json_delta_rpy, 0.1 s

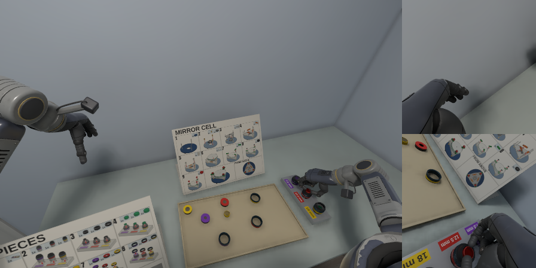R 426 -567 55, 0 0 -100, 85 53 0, 7, tips 18 31 107, 18 61 108, 7 45 63, -10 42 57, -22 42 51. L 568 209 365, 0 0 -100, -100 0 0, 96, tips 15 12 123, 21 -106 124, 4 -106 125, -13 -107 122, -28 -104 102. Base. Camera 117 -22 716, 75 -19 -63, -24 -97 0

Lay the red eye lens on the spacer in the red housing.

{"right": {"grip": 0.00, "thumb": {"thumb_x": -1.3, "thumb_y": -0.4, "thumb_z": 1.3}, "index": {"index_x": 0.2, "index_y": 1.2, "index_z": 0.3}}}
